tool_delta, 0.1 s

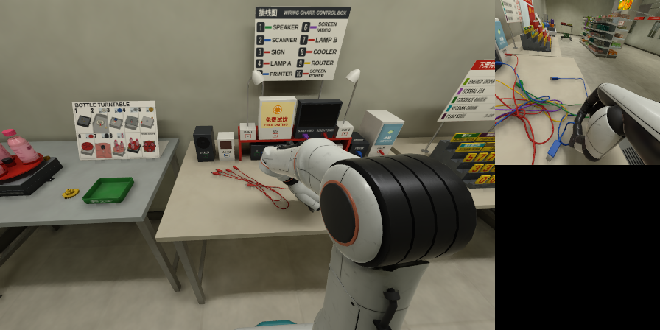R 262 575 542, 19 90 38, 89 0 -45, 0, tips 24 58 155, 27 73 157, 9 64 89, -15 61 79, -31 59 72. Base. Head -3 37. Camera 622, 0 60 80, 100 0 0

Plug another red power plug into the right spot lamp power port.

R495506513500505500500t502512493i502488494m500499500r500500500l501500500 B500500500
